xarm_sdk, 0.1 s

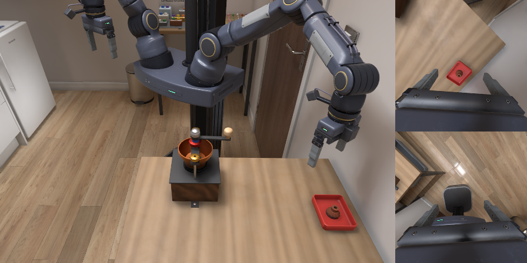R 367 -87 1129, 0 0 -100, 0 -100 0, 110. L 265 714 998, 0 0 -100, -94 33 0, 110. Base. Camera 924 778 1500, -63 -49 -61, -61 79 0
right.set_servo_cartesian([367.3, -86.7, 1128.7, -180.0, 0.1, -0.1])
right.set_gripper_position(850)
left.set_servo_cartesian([264.9, 713.6, 998.2, 180.0, -0.1, -109.5])
left.set_gripper_position(850)
base.move(0.0, 0.0, 0.0)

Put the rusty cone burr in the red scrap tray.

finish()
